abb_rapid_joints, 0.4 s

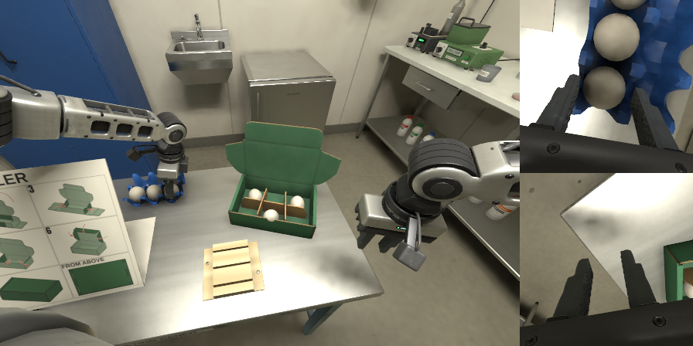R joints 102 41 -115 122 87 -70 75, 363 -138 142, 4 0 -100, -8 100 0, 30. L joints 91 52 -123 83 86 -71 -33, 450 396 51, -11 24 -96, 91 41 0, 53. Torso joints 472. Base. Head 16 45. Camera 118 22 528, 68 19 -71, 27 -96 0
T_ROB_R: MoveAbsJ [102.0,40.6,-115.2,121.5,86.6,-69.9,75.5], vmax, fine, tool0;
T_ROB_R: g_MoveTo 30.2;
T_ROB_L: MoveAbsJ [91.5,52.1,-123.0,82.7,85.9,-71.2,-32.7], vmax, fine, tool0;
T_ROB_L: g_MoveTo 52.7;
Set_torso [472.3];
Set_base [0.0,0.0,0.0];
Set_head [15.8,44.9];

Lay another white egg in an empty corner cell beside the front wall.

T_ROB_L: MoveAbsJ [91.3,52.1,-122.9,82.6,85.8,-71.1,-32.6], vmax, fine, tool0;
T_ROB_L: g_MoveTo 49.7;
